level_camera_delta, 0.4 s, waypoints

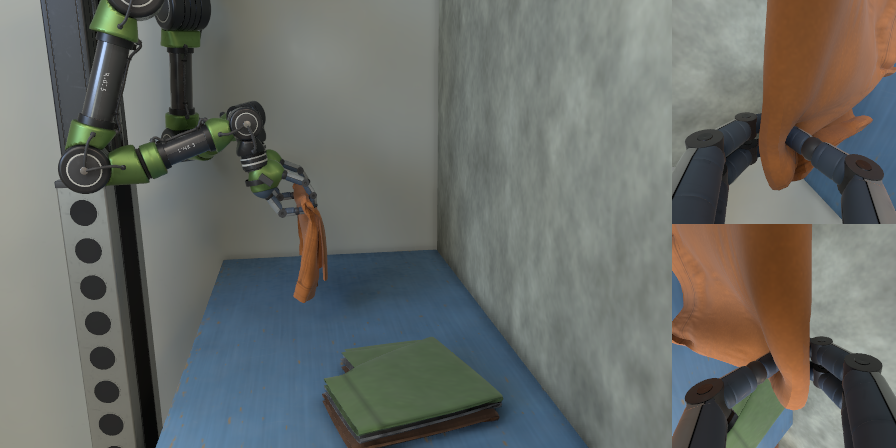R -76 319 1438, 78 62 8, 61 -78 11, 4, tips 0 -8 141, 12 12 145, -12 14 146. L -97 319 1624, 78 62 9, -61 78 -11, 3, tips 0 8 141, 12 -13 145, -12 -11 145. Base. Camera 1408, -1 24 97, 100 3 0

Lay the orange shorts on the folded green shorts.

R501498494500499499496t500522487i500479489m500478489 L500499495500499500497t500479488i500522490m500521490 B500500500
